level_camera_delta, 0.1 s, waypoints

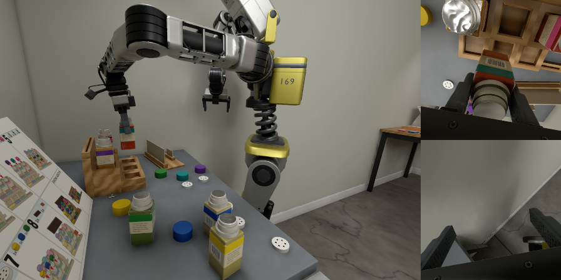R 37 91 1035, 7 76 65, 99 0 -11, 110. L -294 144 678, 14 99 6, -42 0 91, 48. Base. Camera 344, 1 25 97, 100 -4 0

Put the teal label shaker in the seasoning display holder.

R501500501500500500500 L434515490500495501490 B500500500
